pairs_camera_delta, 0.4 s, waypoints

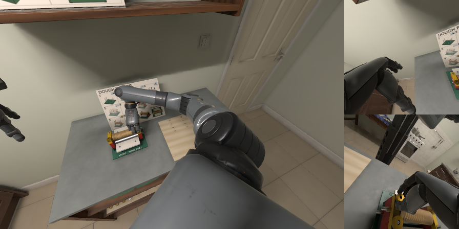R -210 86 707, 0 69 73, 10 72 -68, 18, tips 17 29 124, 25 64 125, 6 63 125, -13 40 67. L -476 37 347, 0 68 73, 80 44 -41, 96, tips 17 13 122, 29 -106 123, 6 -107 125, -18 -107 121. Base. Head -53 47. Camera 710, 0 -68 -73

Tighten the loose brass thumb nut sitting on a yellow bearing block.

R: position x=+2 y=+0 z=+0 rotation rx=-0.3 ry=+32.8 rz=+34.6 grip=-17 thumb thumb_x=+2 thumb_y=+18 thumb_z=-6 index index_x=-1 index_y=-8 index_z=-4 middle middle_x=+0 middle_y=-7 middle_z=-4 ring ring_x=+0 ring_y=+0 ring_z=-5 | L: position x=+1 y=+0 z=+0 rotation rx=+0.0 ry=-0.1 rz=+0.1 | base forward=+0 left=+0 turn_left=+0.0
